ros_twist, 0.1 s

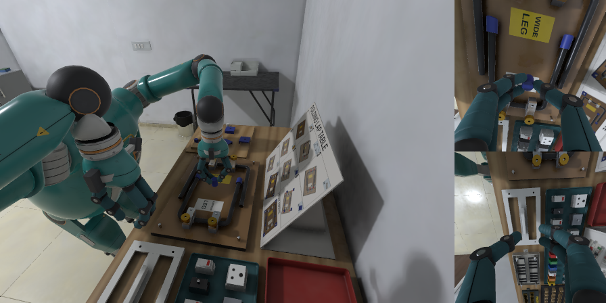R 400 -345 236, 0 0 -100, 100 0 0, 27, tips 0 -23 145, 12 22 147, -12 22 146. L 487 -58 99, -1 1 -100, 99 12 -1, 11, tips 0 13 145, 12 -13 146, -12 -17 146. Base. Camera 647 -591 563, -18 82 -55, 98 19 -4

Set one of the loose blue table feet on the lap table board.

right_twist: {linear: {x: 0.000, y: 0.000, z: 0.000}, angular: {x: 0.00, y: 0.00, z: 0.00}}
right_gripper: {position: 0.027}
right_thumb: {thumb_x: 0.000, thumb_y: 0.000, thumb_z: 0.000}
right_index: {index_x: 0.000, index_y: 0.000, index_z: 0.000}
right_middle: {middle_x: 0.000, middle_y: 0.000, middle_z: 0.000}
left_twist: {linear: {x: 0.036, y: -0.099, z: -0.105}, angular: {x: 0.00, y: 0.00, z: 0.00}}
left_gripper: {position: 0.000}
left_thumb: {thumb_x: 0.000, thumb_y: 0.000, thumb_z: 0.000}
left_index: {index_x: 0.000, index_y: 0.000, index_z: 0.000}
left_middle: {middle_x: 0.000, middle_y: 0.000, middle_z: 0.000}
cmd_vel: {linear: {x: 0.000, y: 0.000}, angular: {z: 0.00}}
